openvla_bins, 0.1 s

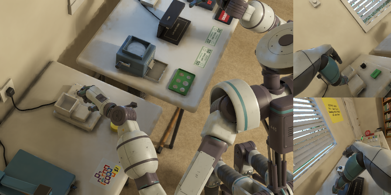R 238 -509 2003, -85 3 53, 25 -86 45, 119, tips 21 -14 152, 30 130 154, 6 130 155. L -268 15 1804, -57 21 80, 54 82 17, 35, tips 22 -20 153, 21 -97 154, 8 -55 93. Camera 1677, 9 -57 -82

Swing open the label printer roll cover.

128 128 128 128 128 128 255 128 128 128 128 128 128 128 128 128 127 129 130 128 128 128 76 128 128 128 128 128 128 128 128 128
